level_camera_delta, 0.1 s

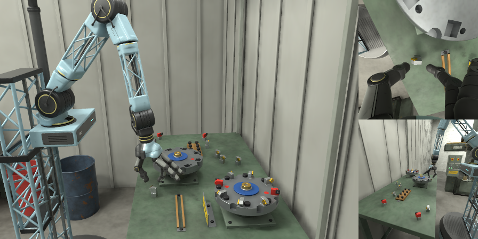R -137 653 1192, 10 100 -2, 96 -10 -26, 40, tips 0 -33 176, 30 124 157, 0 31 178, -30 125 156. Base. Camera 1595, -1 31 95, 100 3 0

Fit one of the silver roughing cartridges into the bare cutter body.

R500506500500500500501t500500500i500500500m500499500r500500500 B500500500
